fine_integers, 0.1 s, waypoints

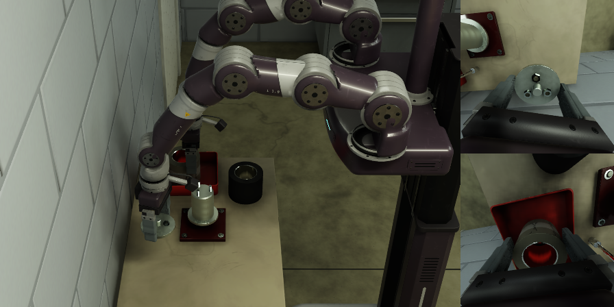R 498 -194 76, 0 0 -100, -1 100 0, 93. L 562 184 174, 1 0 -100, 26 97 0, 83. Base. Camera 385 1450 1367, 0 -79 -61, -100 0 0
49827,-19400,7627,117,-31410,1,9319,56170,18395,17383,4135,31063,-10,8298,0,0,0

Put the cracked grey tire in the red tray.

49825,-19420,7518,-123,-31423,-13,5393,56128,18470,17434,4147,31079,-39,7299,-6,-10,-1
